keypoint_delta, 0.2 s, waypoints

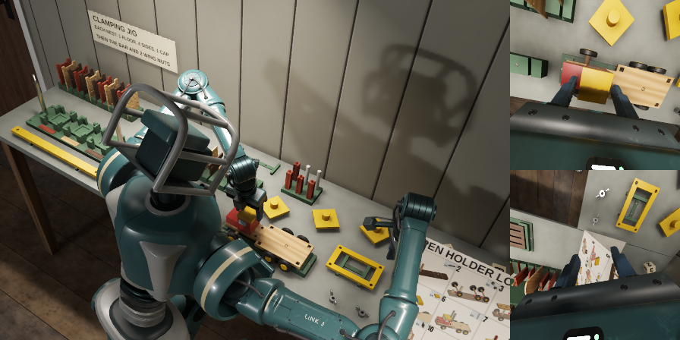R 370 940 679, 0 100 1, 4 -1 100, 56. L 24 1065 957, 11 98 17, 85 -1 -53, 63. Base. Camera 1983, 3 68 73, 100 -4 0

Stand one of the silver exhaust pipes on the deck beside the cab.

R500500500500499499499500499 L500485499500500501500500503 B500500500
